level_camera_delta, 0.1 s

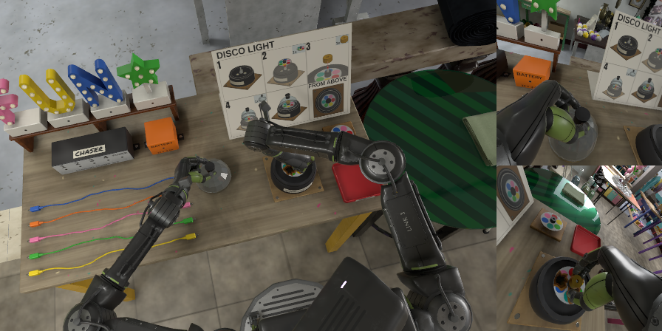R 98 987 454, 0 100 1, 100 0 1, 28, tips 15 25 124, 23 68 125, 7 68 125, -10 40 66, -22 39 60. L -153 990 440, 70 61 38, 48 0 -88, 10, tips 15 -29 124, 15 -63 126, 6 -45 63, -10 -43 56, -22 -42 51. Base. Camera 1084, -4 91 41, 100 4 0

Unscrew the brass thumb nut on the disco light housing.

R500500500500498500491t500504500i500495500m500495500r500500500l500500500 L499500500500500500490t501489497i501512497m500500500r500500500l500500500 B500500500
